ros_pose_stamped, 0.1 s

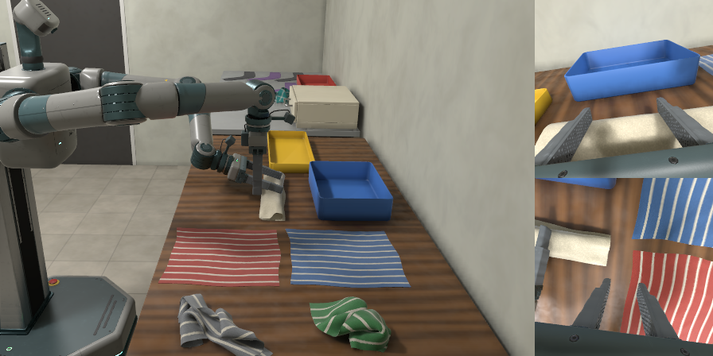R 759 -309 129, 0 0 -100, -1 -100 0, 45. L 828 -75 47, 94 -1 -33, -1 -100 0, 109. Base. Camera 753 -1606 676, 2 93 -37, 100 -2 2
right_pose: {position: {x: 0.7590, y: -0.3088, z: 0.1285}, orientation: {x: -1.000, y: 0.004, z: -0.002, w: 0.000}}
right_gripper: {position: 0.0449}
left_pose: {position: {x: 0.8284, y: -0.0748, z: 0.0472}, orientation: {x: 0.815, y: -0.003, z: 0.579, w: 0.004}}
left_gripper: {position: 0.1093}
base: {forward: 0.0000, left: 0.0000, turn_left: 0.000}

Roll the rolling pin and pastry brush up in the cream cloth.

right_pose: {position: {x: 0.7594, y: -0.3089, z: 0.1280}, orientation: {x: -1.000, y: 0.004, z: -0.002, w: 0.000}}
left_pose: {position: {x: 0.8252, y: -0.0758, z: 0.0394}, orientation: {x: 0.821, y: 0.003, z: 0.571, w: 0.012}}
base: {forward: -0.0001, left: 0.0002, turn_left: 0.000}
